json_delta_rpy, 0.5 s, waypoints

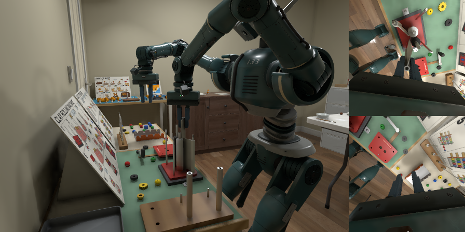R 455 -250 226, 0 0 -100, 87 -50 0, 26. L 371 17 169, 0 0 -100, 86 -51 0, 13. Base. Camera 633 746 372, -29 -93 -22, -95 30 -1

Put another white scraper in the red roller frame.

{"left": {"position": {"x": 0.7, "y": 0.4, "z": -57.8}, "rotation": {"roll": 0.2, "pitch": -0.3, "yaw": 0.0}, "grip": 0.00}, "base": {"forward": -0.1, "left": 0.0, "turn_left": 0.0}}
